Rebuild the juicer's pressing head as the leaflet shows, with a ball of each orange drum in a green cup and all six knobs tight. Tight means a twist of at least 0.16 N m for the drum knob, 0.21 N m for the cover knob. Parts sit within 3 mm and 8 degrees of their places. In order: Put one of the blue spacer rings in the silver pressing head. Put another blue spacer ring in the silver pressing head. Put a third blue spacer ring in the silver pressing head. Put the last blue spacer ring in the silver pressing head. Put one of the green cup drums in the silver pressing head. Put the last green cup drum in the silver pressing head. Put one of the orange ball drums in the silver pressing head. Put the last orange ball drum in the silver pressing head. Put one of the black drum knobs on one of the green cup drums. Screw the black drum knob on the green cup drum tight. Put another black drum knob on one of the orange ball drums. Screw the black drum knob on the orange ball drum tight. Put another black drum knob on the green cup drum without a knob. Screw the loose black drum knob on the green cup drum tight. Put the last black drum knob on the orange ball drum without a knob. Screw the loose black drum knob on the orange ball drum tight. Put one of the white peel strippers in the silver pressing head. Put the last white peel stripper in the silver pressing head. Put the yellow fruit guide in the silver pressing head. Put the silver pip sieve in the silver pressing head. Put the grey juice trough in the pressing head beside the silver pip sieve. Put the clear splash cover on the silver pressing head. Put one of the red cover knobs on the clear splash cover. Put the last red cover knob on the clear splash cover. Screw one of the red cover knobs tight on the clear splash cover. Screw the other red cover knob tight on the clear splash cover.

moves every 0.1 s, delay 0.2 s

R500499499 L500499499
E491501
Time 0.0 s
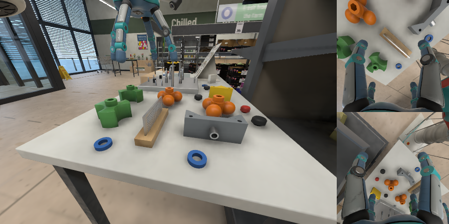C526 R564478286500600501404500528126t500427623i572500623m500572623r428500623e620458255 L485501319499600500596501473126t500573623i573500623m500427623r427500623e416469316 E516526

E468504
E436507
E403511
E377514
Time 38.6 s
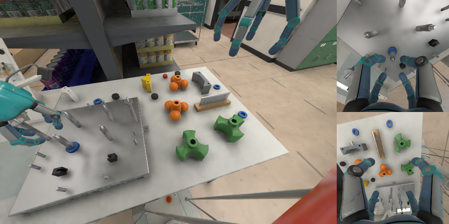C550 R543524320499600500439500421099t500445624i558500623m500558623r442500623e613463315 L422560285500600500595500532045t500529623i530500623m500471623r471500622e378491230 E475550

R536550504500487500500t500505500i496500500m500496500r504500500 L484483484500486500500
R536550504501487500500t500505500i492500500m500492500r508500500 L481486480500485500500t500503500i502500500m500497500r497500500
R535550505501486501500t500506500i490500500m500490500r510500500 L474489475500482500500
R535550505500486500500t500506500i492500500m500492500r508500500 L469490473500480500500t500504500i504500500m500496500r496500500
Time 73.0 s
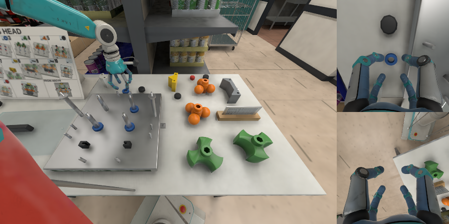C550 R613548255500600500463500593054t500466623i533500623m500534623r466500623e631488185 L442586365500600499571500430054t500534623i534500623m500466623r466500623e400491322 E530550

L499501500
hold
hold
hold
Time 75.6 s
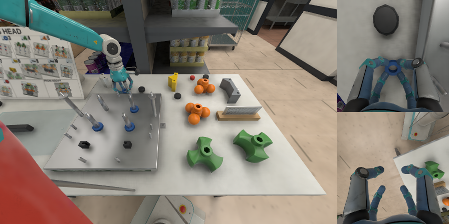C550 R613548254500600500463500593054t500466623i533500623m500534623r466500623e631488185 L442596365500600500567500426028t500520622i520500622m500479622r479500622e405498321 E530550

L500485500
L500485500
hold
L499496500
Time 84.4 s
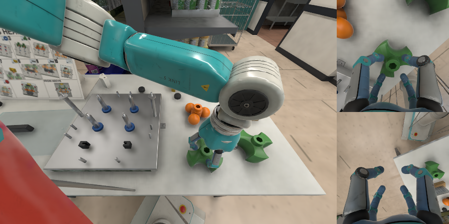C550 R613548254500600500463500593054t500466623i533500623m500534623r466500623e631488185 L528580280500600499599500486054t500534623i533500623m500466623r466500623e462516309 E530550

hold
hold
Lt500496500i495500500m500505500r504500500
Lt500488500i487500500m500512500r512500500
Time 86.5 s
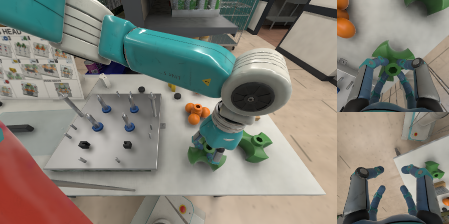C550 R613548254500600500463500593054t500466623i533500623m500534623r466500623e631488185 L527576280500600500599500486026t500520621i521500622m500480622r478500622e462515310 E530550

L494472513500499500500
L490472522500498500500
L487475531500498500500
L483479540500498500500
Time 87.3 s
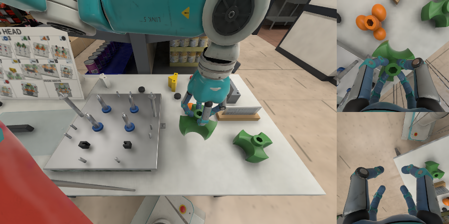C550 R613548254500600500463500593054t500466623i533500623m500534623r466500623e631488185 L519560300500600499600500491026t500520621i521500622m500480622r479500622e450505322 E530550

L468490551500497500500
L464490547500497500500
L461490541500497500500
L458490532e461490500
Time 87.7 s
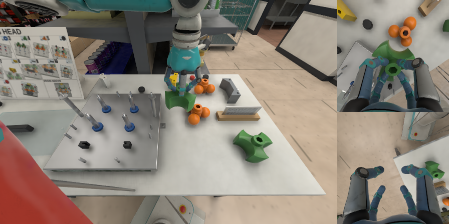C550 R613548254500600500463500593054t500466623i533500623m500534623r466500623e631488185 L507557323500600500600500496026t500520621i521500622m500480622r479500622e435498328 E530550

L457489525501498500500e460489498
L456490516501498500500
L455490509500498500500t500487494i478501488m499520489r522501488
L453491501500497500500
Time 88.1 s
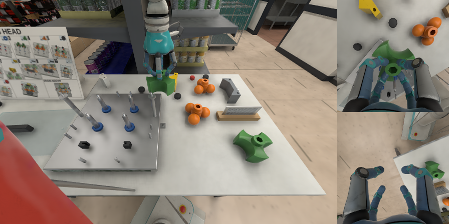C550 R613548254500600500463500593054t500466623i533500623m500534623r466500623e631488185 L490553338500600500600500499026t500520621i521500622m500480622r479500622e418493328 E530550

L450491495
L446491489500498500500
L443492484500497500500
L442493479500497501500i478501488m499520489r522501487
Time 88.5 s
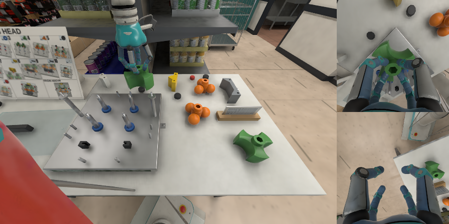C550 R613548254500600500463500593054t500466623i533500623m500534623r466500623e631488185 L470550340500600500600500503026t500520621i521500622m500480622r479500622e400486324 E530550

L443494477500497501500i478501488m499520489r522501487
L450496479i478501488m499520489r522501488
L460499483500498500500i478501488m499520489r522501488
L475504489i478501488m499520489r522501488
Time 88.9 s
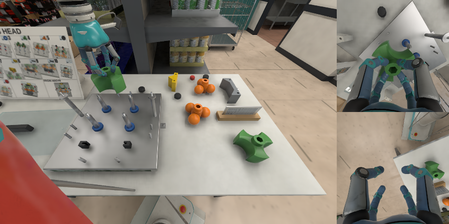C550 R613548254500600500463500593054t500466623i533500623m500534623r466500623e631488185 L445548332500600500600500507026t500520621i521500622m500480622r479500622e379472312 E530550

L488507495i478502488m499520489r522502488
L496504499i478502488m499520489r522502488
Li478502488m499520489r522502488
Li478502488m499520489r522502488
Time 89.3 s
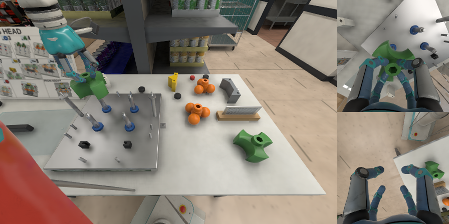C550 R613548254500600500463500593054t500466623i533500623m500534623r466500623e631488185 L434550327500600500600500509026t500520621i521500622m500480622r479500622e373463305 E530550

L500498499i478502488m499520489r522502488
L500498499500499500500i478502489m499519490r521502489
L500499499500498500500t500488494i479502489m499518490r520502489
L500501500500497500500i480502490m499517491r519502490
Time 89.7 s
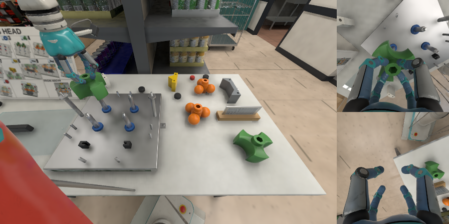C550 R613548254500600500463500593054t500466623i533500623m500534623r466500623e631488185 L433551327500600500600500509026t500520621i521500622m500480622r479500622e373463305 E530550

L501504500500496500500t500489495i480502490m499517492r519502490
L501505499500496499500i481502491m499516492r519502491
L500507499500497499500i481502491m499516492r518502491
L500509499500499500500i481502491m499516492r518502491
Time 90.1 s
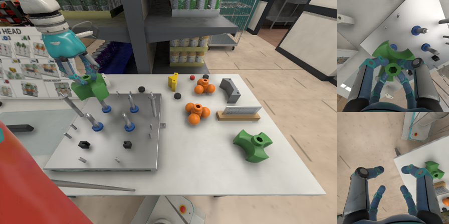C550 R613548254500600500463500593054t500466623i533500623m500534623r466500623e631488185 L433552327500600500599500513027t500520621i521500622m500480622r479500622e373465305 E530550

L500515499t500490495i481502491m499516492r518502491
L500521499i481502491m499516492r518502491
L500524500i481502491m499516493r518502491
L500523500i481502491m499515493r518502491
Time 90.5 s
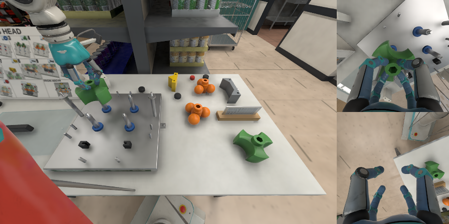C550 R613548254500600500463500593054t500466623i533500623m500534623r466500623e631488185 L434557327500600500599500515027t500520622i521500622m500480622r479500622e373469306 E530550

L500520500i481502491m499515493r518502491
L500516499i481502491m499516492r518502491
L500512499i482503491m499516492r518502491
L500509500i482503491m499516492r518503491
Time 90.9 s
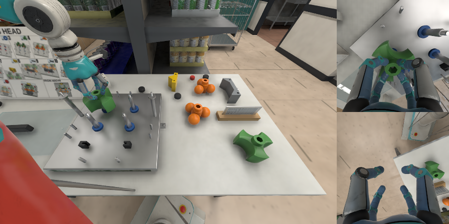C550 R613548254500600500463500593054t500466623i533500623m500534623r466500623e631488185 L434568327500600500599500515027t500520622i521500622m500480622r479500622e375477306 E530550

L500504499i481503490m499516492r518503491
L500500499i482503491m499516492r518503491
Li482503491m499516493r518503491
Li482503491m499515493r518503491
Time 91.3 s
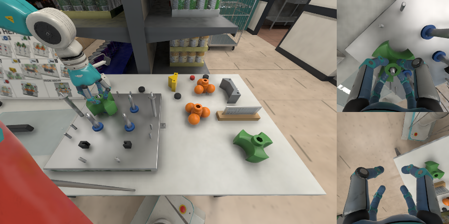C550 R613548254500600500463500593054t500466623i533500623m500534623r466500623e631488185 L433573327500600500599500515027t500520621i521500622m500480622r479500622e375481306 E530550

R499498500 Lt500492497i486502494m499512495r514502494
R496499503500497500500 Lt500497499i495501498m500504498r505501498
R493500507500494500500 L500498500t500501500i501500500m500499500r499500500
R486508513500488500500 Lt500502500i502500500m500498500r498500500
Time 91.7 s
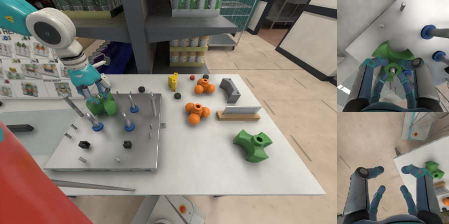C550 R613548254500600500463500593054t500466623i533500623m500534623r466500623e631488185 L433573327500600500599500515027t500520621i521500622m500480622r479500622e375481306 E530550

R479516518500483500500 L500497500t500503500i503500500m500497500r497500500
R471520524500479500500 L500491499t500504500i504500500m500496500r496500500
R466521528501476500500 L499483499500499500500i503500500m500497500r497500500
R460521531501473500500 L499471499500498500500t500505501i505500501m500494501r495500501
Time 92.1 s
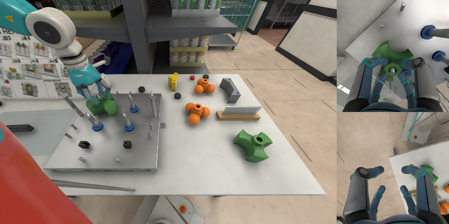C550 R607552260500600500448500585054t500466623i533500623m500534623r466500623e629492191 L434572327500600500599500515032t500522622i524500623m500477622r476500622e375481306 E530550

R457520533500471500500 L499462499500497500500t500505501i505500500m500494501r495500501
R456518535500470500500 L499463497t500507501i506500500m500493501r494500501
R457518534501471500500 L498470494500498500500i505500500
R461517532501474500500 L498475493500498500500r497500500
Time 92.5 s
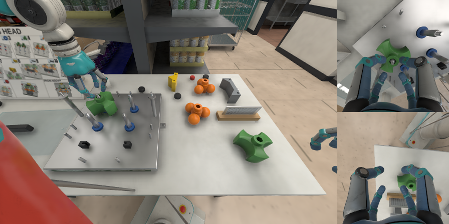C550 R591562273500600500419500559054t500466623i533500623m500534623r466500623e622501209 L433562327500600500598500518043t500528622i529500623m500472623r471500623e373472306 E530550

R468516528501477500500 L499477493500498500500t500502500m500498500
R479514519501483500500 L499485495500498500500
R490511509500490500500
R496505503500496500500
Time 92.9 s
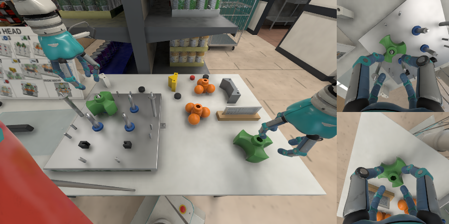C550 R574570287500600500403500524054t500466623i533500623m500534623r466500623e611505226 L433551324500600500598500521052t500533623i533500623m500467623r467500623e372463304 E530550

hold
R500498499501500500500
R500498499
R500499500
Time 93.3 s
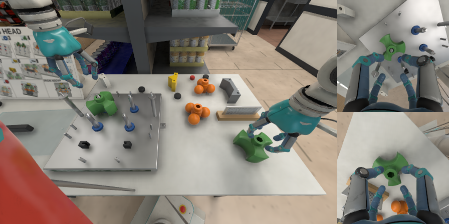C550 R571574289500600499401500514054t500466623i533500623m500534623r466500623e608506229 L433550324500600500598500522054t500534623i533500623m500466623r467500623e372462304 E530550

R501502501
R502505501
R502509501
R502512501
